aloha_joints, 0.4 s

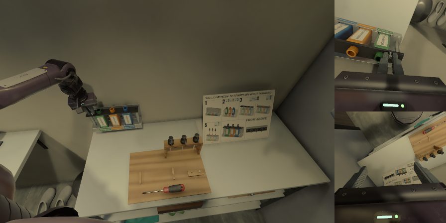R joints -7 146 27 104 -83 56 126, 414 -300 598, 0 0 -100, 0 100 0, 110. L joints 85 66 -101 64 -64 -1 122, 538 552 234, 18 10 -98, -53 84 -1, 9. Torso joints 923. Base. Head 16 47. Camera 132 24 814, 65 19 -73, 28 -96 0
[1.480, 1.153, -1.766, 1.118, -1.121, -0.011, 2.123, 0.08, -0.123, 2.548, 0.466, 1.823, -1.441, 0.981, 2.204, 1.00, 0.923, 0.000, 0.000, 0.000, 0.280, 0.820]

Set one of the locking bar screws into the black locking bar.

[1.450, 1.057, -1.779, 0.861, -1.096, 0.073, 1.999, 0.00, -0.120, 2.546, 0.465, 1.825, -1.442, 0.981, 2.203, 1.00, 0.923, 0.000, 0.000, 0.000, 0.280, 0.820]
